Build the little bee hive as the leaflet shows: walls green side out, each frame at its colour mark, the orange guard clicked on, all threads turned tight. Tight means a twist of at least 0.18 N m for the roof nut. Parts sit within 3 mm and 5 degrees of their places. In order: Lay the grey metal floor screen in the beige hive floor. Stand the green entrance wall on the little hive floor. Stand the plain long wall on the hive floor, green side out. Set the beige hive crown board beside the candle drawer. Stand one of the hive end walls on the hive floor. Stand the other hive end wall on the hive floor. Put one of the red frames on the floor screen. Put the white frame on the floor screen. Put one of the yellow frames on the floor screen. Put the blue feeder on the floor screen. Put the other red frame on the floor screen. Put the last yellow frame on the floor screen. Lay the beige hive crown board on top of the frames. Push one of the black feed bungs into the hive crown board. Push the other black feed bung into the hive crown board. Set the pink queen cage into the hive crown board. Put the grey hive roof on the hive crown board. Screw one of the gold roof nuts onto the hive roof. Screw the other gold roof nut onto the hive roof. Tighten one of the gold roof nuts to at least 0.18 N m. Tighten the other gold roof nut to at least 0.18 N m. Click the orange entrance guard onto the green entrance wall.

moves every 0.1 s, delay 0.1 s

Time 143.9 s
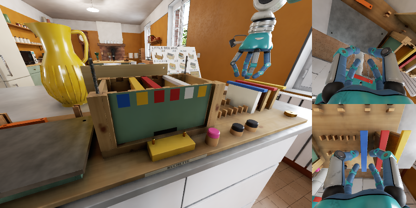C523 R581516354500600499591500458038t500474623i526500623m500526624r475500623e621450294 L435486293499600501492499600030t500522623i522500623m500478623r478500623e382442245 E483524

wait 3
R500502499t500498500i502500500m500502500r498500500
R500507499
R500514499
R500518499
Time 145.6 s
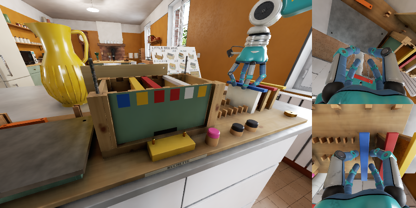C524 R581525353500600500590499457035t500476623i525500623m500524624r476500624e621452295 L435486293499600501492499600030t500522623i522500623m500478623r478500623e382442245 E483524

Rt500505500i494500500m500493500r506500500
Rt500505500i494500500m500496500r506500500
Rt500504498i493500497m500491496r508500496
Rt500513493i480500489m500478488r521500488
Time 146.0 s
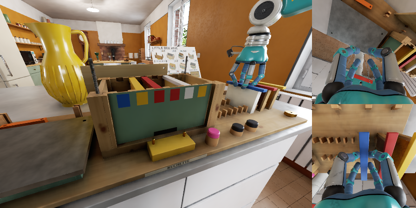C523 R581525353500600500590500457027t500480624i520500624m500520625r480500625e621452295 L435486293499600501492499600030t500522623i522500623m500478623r478500623e382442245 E483524

Rt500521487i469500479m500468478r531500478
Rt500523485i468500477m500466475r533500476
R500490499t500522486i469500478m500467476
R500474499t500521487
R497466498r532500477e499487496
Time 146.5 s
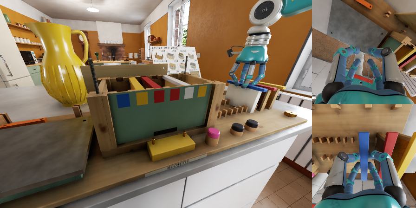C524 R581524353501600499590499457022t500483622i518500622m500518623r482500623e621452295 L435486293499600501492499600030t500522623i522500623m500478623r478500623e382442245 E483524

R493470495
R484475490
R473475484
R462471479
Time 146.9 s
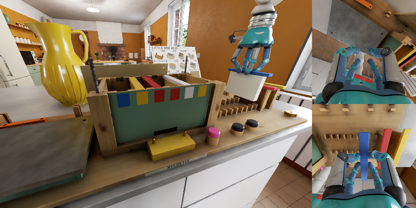C523 R577512351500600500590500457022t500483622i518500622m500518623r482500623e620447294 L435486293499600501492499600030t500522623i522500623m500478623r478500623e382442245 E483524

R455468476
R453467475
R453466474e480482508
R454467474e477481508
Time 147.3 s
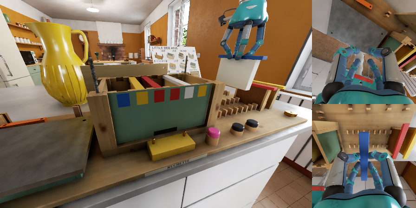C523 R559499342500600500590500457022t500483622i518500622m500518623r482500623e615442296 L435486293499600501492499600030t500522623i522500623m500478623r478500623e382442245 E483524

R453467474e474481509
R453470475
R451473477
R447481480
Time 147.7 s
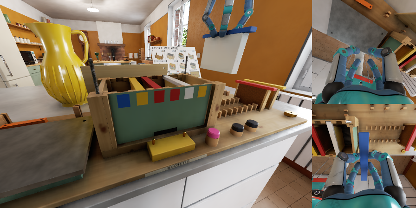C523 R539486331500600500590500457022t500483622i518500622m500518623r482500623e604434299 L436486293499600501492499600030t500522623i522500623m500478623r478500623e382442245 E483524

R443489483
R441495485e450491511
R440497485e446492508
R440498486e445495505
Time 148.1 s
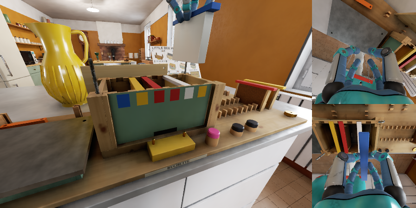C524 R514480323501600500590499457022t500483622i518500622m500518623r482500623e584429305 L435486293499600501492499600030t500522623i522500623m500478623r478500623e382442245 E483524

R440499486e444498502
R445502487e447501499
R452507488e454504497
R465517492
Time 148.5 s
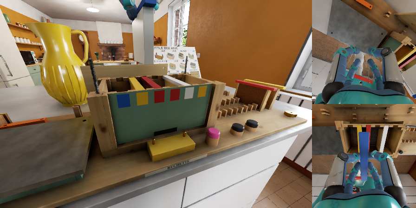C524 R489481317501600500590499457022t500483622i518500622m500518623r482500623e560428305 L435486293499600501492499600030t500522623i522500623m500478623r478500623e382442245 E483524

R481529495
R493538498
R499543500
R501542500
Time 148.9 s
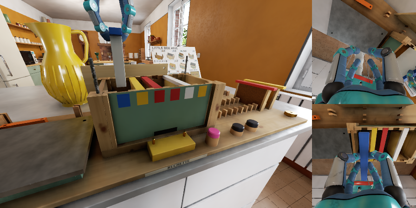C524 R478493315501600500590499457022t500483622i518500622m500518623r482500623e550433306 L436486293499600501492499600030t500522623i522500623m500478623r478500623e382442245 E483524

R501537499
R501527499
R500514499
R500505499
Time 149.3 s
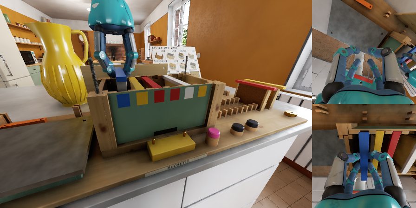C524 R479509315500600500591500457022t500483622i518500622m500518623r482500623e550441310 L435486293499600501492499600030t500522623i522500623m500478623r478500623e382442245 E483524

R500501499t500520488i469501478m499467476r532501477
hold
hold
hold
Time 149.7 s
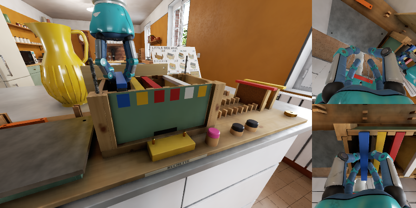C524 R478511315500600500590500457022t500483622i518500622m500518623r482500623e549442310 L435486293499600501492499600030t500522623i522500623m500478623r478500623e382442245 E483524

hold
R501499499500501500500
R501500499500502500500
R501502499
R501503499
R500505499i469501478m499467476r532501477
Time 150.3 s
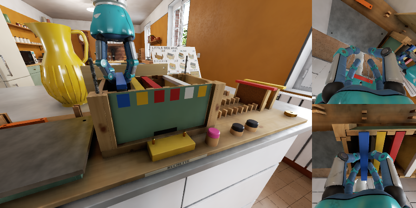C524 R479512315500600500590500456022t500483622i518500622m500518623r482500623e549442310 L435486293499600501492499600030t500522623i522500623m500478623r478500623e382442245 E483524

R500505499i469501478m499467476r532501477
R500504499i469501479m499467476r532501477
R501503499i469501479m499467476r532501477
R500501499i469501479m499467476r532501477
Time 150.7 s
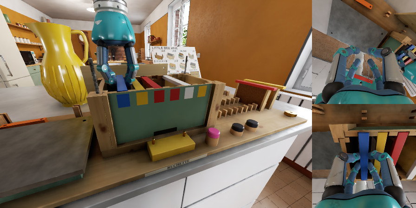C523 R479515315500600500590500456022t500483622i518500622m500518623r482500623e549443310 L435486293499600501492499600030t500522623i522500623m500478623r478500623e382442245 E483524

Ri469501479m499467476r532501477
Ri469501479m499467476r532501477
Ri469501479m499467476r532501477
Rt500520489i469502479m499467476r532501477
Ri469502479m499467476r532502477
Ri469502479m499467476r532502477
Ri469502479m499467476r532502477
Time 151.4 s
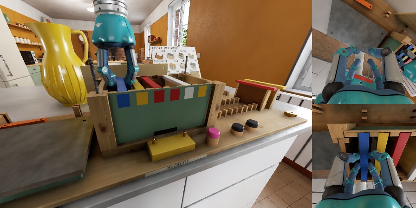C524 R479515315501600500590499456022t500482622i518500622m500518623r482500623e549444310 L435486293499600501492499600030t500522623i522500623m500478623r478500623e382442245 E483524

Rt500515492i475501485m499473483r526501484
Rt500505498i491501496m500490496r510501496
Rt500499500i501500500m500501500r499500500
Rt500498500i502500500m500502500r498500500
Rt500497500i503500500m500503500r497500500
Rt500497500i503500500m500503500r497500500
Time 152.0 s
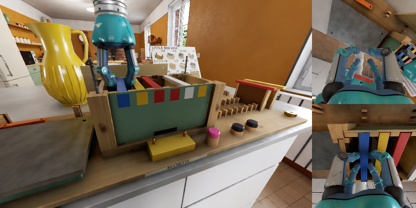C524 R479515315500600500590500456028t500480623i520500623m500520624r480500623e549444310 L435486293499600501492499600030t500522623i522500623m500478623r478500623e382442245 E483524

Ri503500500m500503500r497500500
Rt500498499r498500499
R501499499t500500499i503500500m500503500
hold
R501496499t500501500i503500500m500503500
R501483499m500503500
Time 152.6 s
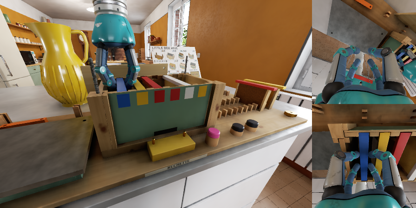C523 R479515315500600500590500456032t500477622i522500622m500522623r477500622e549444310 L435486293499600501492499600030t500522623i522500623m500478623r478500623e382442245 E483524

R502471500m500502500
R508474501t500499500m500501500r499500500
R517485502t500498501r499500501
R533493506i500500501e531491502
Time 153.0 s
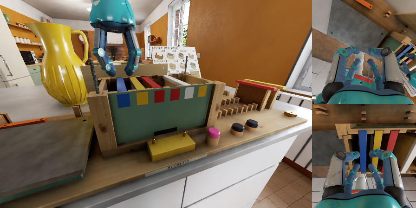C523 R480507316500600500590500456034t500478622i525500622m500525623r476500622e551440310 L435486293499600501492499600030t500522623i522500623m500478623r478500623e382442245 E483524

R548497509t500498501r499500501
R557498511
R561499511
R562499512
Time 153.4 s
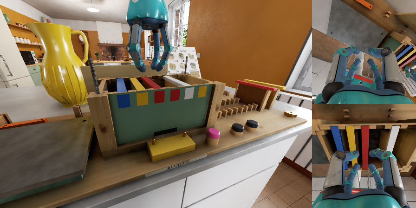C523 R498505320500600500590500456037t500475623i525500623m500525623r475500623e569437310 L435486293499600501492499600030t500522623i522500623m500478623r478500623e382442245 E483524

R562499512
R560500513e552503485
R559502515500499499500e548503482
R557504520
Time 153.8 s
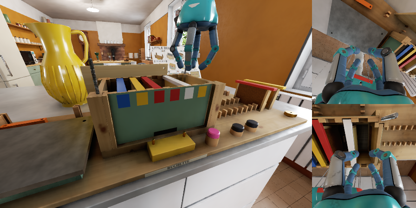C524 R525505326500600500590500456037t500475623i525500623m500525623r475500623e594438306 L435486293499600501492499600030t500522623i522500623m500478623r478500623e382442245 E483524

R556506524
R556508526500500500500
R556508526
R555508526
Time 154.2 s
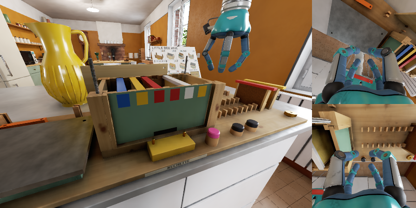C524 R550508336500600500590500457037t500475623i525500623m500525623r475500623e611442299 L435486293499600501492499600030t500522623i522500623m500478623r478500623e382442245 E483524

R555509527500499500500e518506487
R555509528
R554508527
R550508524
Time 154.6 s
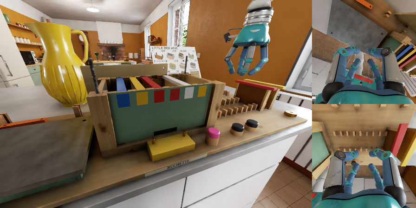C523 R574513348500600499590500457037t500475623i525500623m500525623r475500623e620446293 L435486293499600501492499600030t500522623i522500623m500478623r478500623e382442245 E483524

R542507520
R527504513
R513501506
R505499502
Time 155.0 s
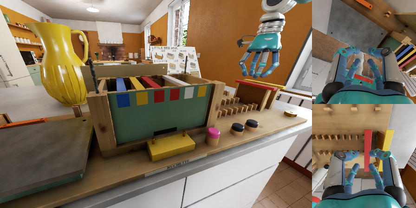C524 R591516357500600499590500457037t500475623i525500623m500525623r475500623e622449292 L435486293499600501492499600030t500522623i522500623m500478623r478500623e382442245 E483524

hold
hold
hold
hold
R500502499t500497500i503500500m500503500r497500500
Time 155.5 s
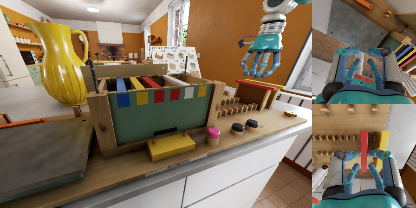C524 R593516358500600499591499457037t500475623i525500623m500525623r475500623e622449293 L435486293499600501492499600030t500522623i522500623m500478623r478500623e382442245 E483524

R500507499
R500514499m500502500
R500518499
R500515499500499499500
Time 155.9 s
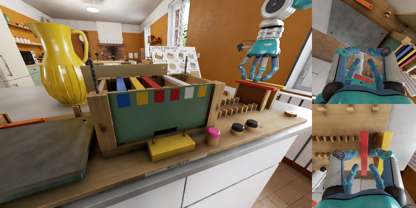C523 R593521358500600499591499457042t500472623i528500623m500527623r472500624e622451293 L435486293499600501492499600030t500522623i522500623m500478623r478500623e382442245 E483524

R500509499
R500504499500500500500
hold
hold
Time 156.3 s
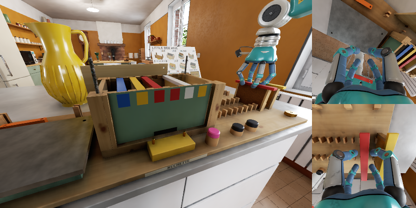C523 R593525358501600499591499458042t500472623i528500623m500527623r472500624e622452294 L435486293499600501492499600030t500522623i522500623m500478623r478500623e382442245 E483524

hold
Rt500505500i494500500m500495500r506500500
hold
Ri494500500m500495500r506500500
Rt500505500i494500499m500495500r506500499
Rt500505500i494500500m500495500r506500500
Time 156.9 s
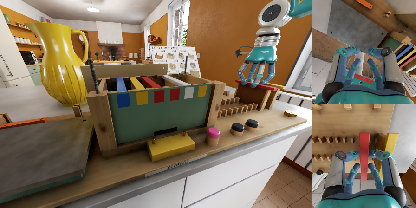C524 R593525358501600499591499458033t500477623i522500624m500523623r478500624e622452294 L435486293499600501492499600030t500522623i522500623m500478623r478500623e382442245 E483524

Ri494500500m500495500r506500500
Rt500501499i498500499m500498499r502500499
Rt500509495i485500492m500485492r515500492
R501499499t500518490i473500483m500473484r526500483
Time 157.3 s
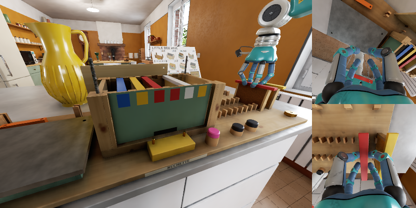C523 R593525358501600499591499458028t500479623i520500624m500521624r480500624e622452294 L435486293499600501492499600030t500522623i522500623m500478623r478500623e382442245 E483524

Rt500523486i467500477m500467478r533500477
R500492499t500522487i469500478m500469479r531500478
R500482499i470500479m500470480
R499467499r530500479
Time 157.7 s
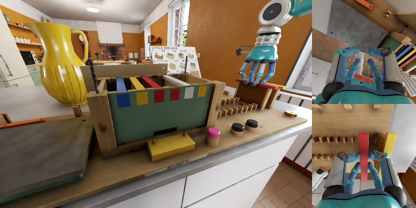C524 R593523358501600499591499458022t500482622i517500622m500518622r483500622e622452294 L435486293499600501492499600030t500522623i522500623m500478623r478500623e382442245 E483524

R499454498e499484495
R494455495
R485469491
R473480486
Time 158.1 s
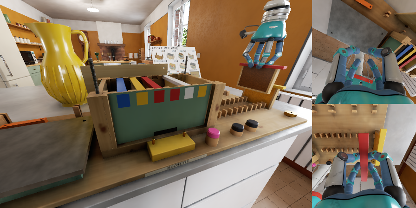C523 R591507357501600499591499458022t500482622i517500622m500518622r483500622e622447292 L435486293499600501492499600030t500522623i522500623m500478623r478500623e382442245 E483524

R461482480
R452481475
R449480473
R449480474e485487507
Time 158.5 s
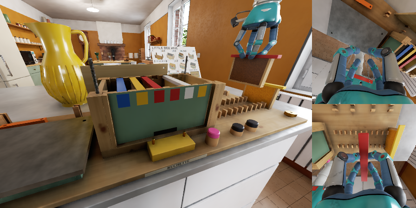C523 R573499348501600500591499458022t500482622i517500622m500518622r483500622e620443292 L435486293499600501492499600030t500522623i522500623m500478623r478500623e382442245 E483524

R449480474e481485509
R448480474e478486511
R448480473e475486512
R447481474e471486512
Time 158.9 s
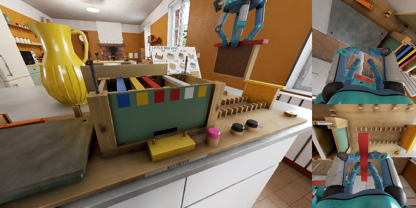C524 R551491337501600500591499458022t500482622i517500622m500518622r483500622e612437296 L436486293499600501492499600030t500522623i522500623m500478623r478500623e382442245 E483524

R445482476e465486513
R441486479e457487515
R437491484e450489516
R438496488e447492514
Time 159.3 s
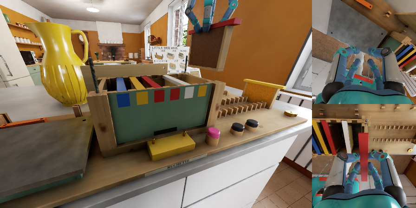C523 R526485327501600500591499458022t500482622i517500622m500518622r483500622e597431301 L435486293499600501492499600030t500522623i522500623m500478623r478500623e382442245 E483524

R445501492500501501500
R459509495
R477520497
R491530498
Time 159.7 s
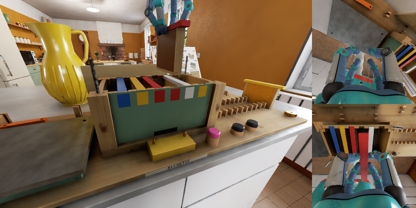C524 R505488324501600499590499457022t500482622i517500622m500518622r483500622e576430306 L435486293499600501492499600030t500522623i522500623m500478623r478500623e382442245 E483524

R498538499
R500540500
R501537500
R501526499
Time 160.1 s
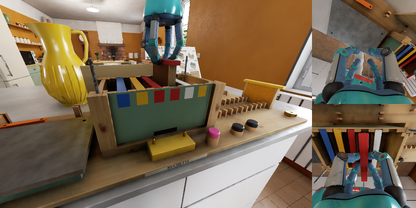C524 R503505324501600499590499457022t500482622i517500622m500518622r483500622e573436310 L436486293499600501492499600030t500522623i522500623m500478623r478500623e382442245 E483524

R501515498
R500506499
hold
hold
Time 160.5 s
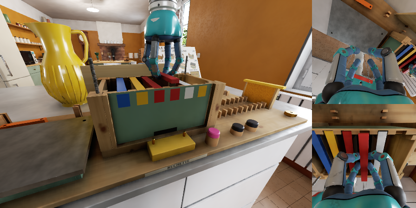C524 R503511324500600499590499457022t500482622i517500622m500518622r483500622e573440312 L435486293499600501492499600030t500522623i522500623m500478623r478500623e382442245 E483524

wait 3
R501499499501501500500
R501500500501502500500
R501501500
R501503500501501500500
